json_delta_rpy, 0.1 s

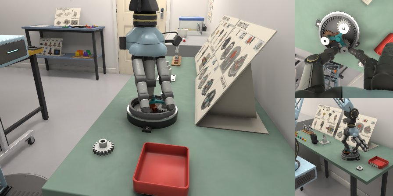R 628 15 92, 0 0 -100, 34 -94 -1, 32, tips 0 -29 175, 30 122 159, 0 26 178, -30 124 157. Camera 681 -533 313, -7 91 -40, 100 8 1

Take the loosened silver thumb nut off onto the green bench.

{"arm": {"position": {"x": 0.3, "y": -0.2, "z": 0.0}, "rotation": {"roll": -0.2, "pitch": 0.1, "yaw": -8.9}}}
